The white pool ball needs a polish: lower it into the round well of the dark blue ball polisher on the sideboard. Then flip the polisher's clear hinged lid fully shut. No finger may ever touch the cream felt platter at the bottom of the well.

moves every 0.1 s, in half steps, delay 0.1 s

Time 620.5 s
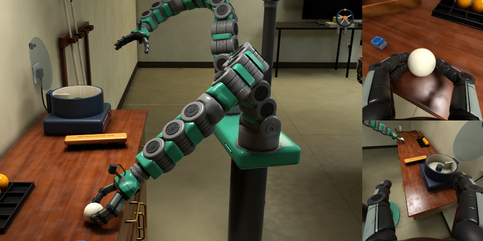C520 R443598762471543415404488527126t500425646i512574647m488574647e522543817 L443667515425557468460500592050t500533645i512466646m488466646e540589563

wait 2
L499474502
L498446508
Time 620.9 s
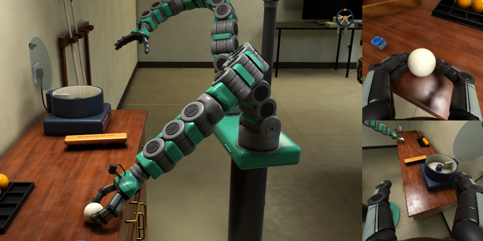C520 R443598762471543415404488527126t500425646i512574647m488574647e522543817 L443667515425557468460500592050t500533645i512466646m488466646e540589563

L493418523499504497500
L490408540497510492500
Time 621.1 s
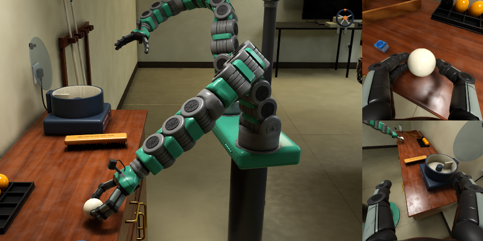C520 R443598762471543415404488527126t500425646i512574647m488574647e522543817 L443661516425557467460500592050t500533645i512466646m488466646e540585564

L485406555496514489500
L483412569497518488500
